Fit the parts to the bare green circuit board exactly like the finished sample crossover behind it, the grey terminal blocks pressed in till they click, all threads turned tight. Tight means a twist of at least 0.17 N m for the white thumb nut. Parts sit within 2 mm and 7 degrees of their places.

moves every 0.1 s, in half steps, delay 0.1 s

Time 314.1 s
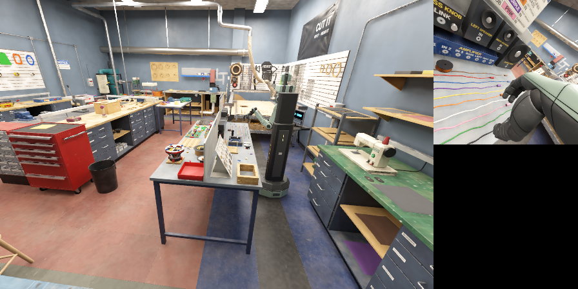C522 R618675941499599514443488581064t519515648i531598650m508598649r486548579e696671870

R377520452493498502500
R377522452493498502500
R376522454493500502500
R376520454493500502500
R380522456493498502500
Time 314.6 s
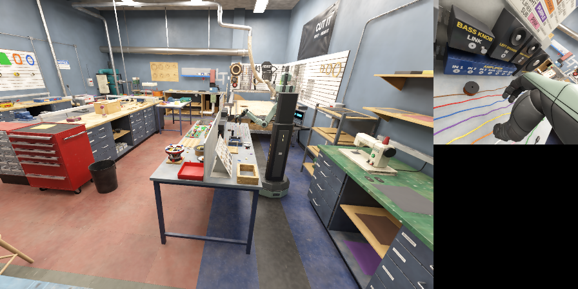C522 R583681927499600507443494582064t519515648i531598650m508598649r486548579e676664872

R386524458493498502500
R406538465495500502500
R434556477497500503500
R463558489
R486542497
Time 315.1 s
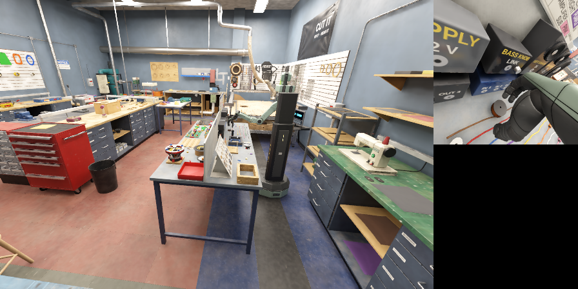C522 R557689916500600503443498582064t519515648i531598650m508598649r486548579e658654871

R497524503499500502500
R501510503
R501502503
hold
hold
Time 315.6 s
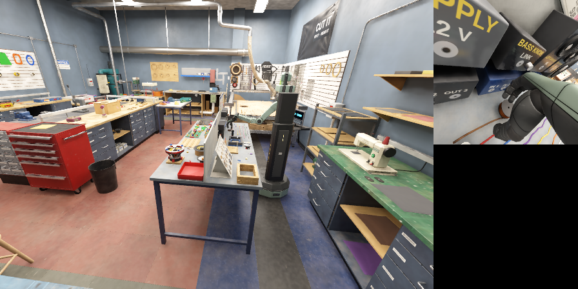C522 R553698915499600502443498582064t519515648i531598650m508598649r486548579e657653870

R501500503
R502502513
R501506526
R502512543
R502520556i500499500m500499500
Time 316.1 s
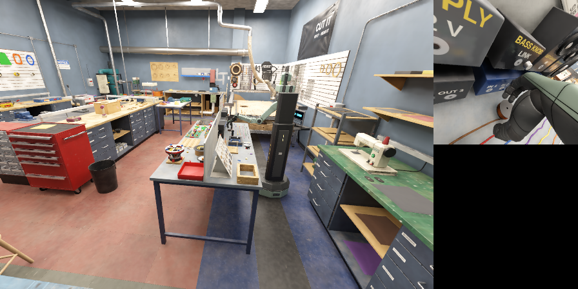C522 R554698918499600502443498582064t519515648i531598650m508598649r486548579e657653872

R500530547
R500534525
R501532509
R501526503
R502516501
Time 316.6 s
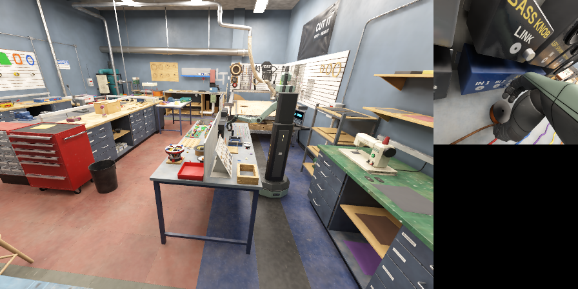C522 R554706928499600502443498582064t519514648i531597650m508597649r486548579e656651876

hold
hold
hold
hold
R499500497
R499500497
